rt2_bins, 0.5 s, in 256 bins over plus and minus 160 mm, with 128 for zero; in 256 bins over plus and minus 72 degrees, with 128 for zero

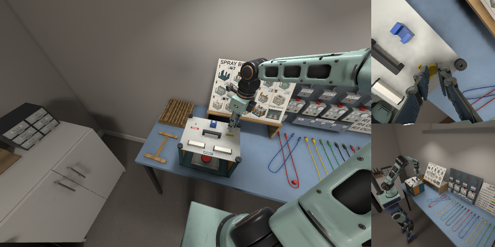R 467 49 235, 0 0 -100, 87 -50 0, 19. Base. Head 15 49. Camera -4 156 732, 64 18 -75, 27 -96 0

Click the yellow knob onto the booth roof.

0 128 128 116 128 128 128 255 128 128 128 128 128
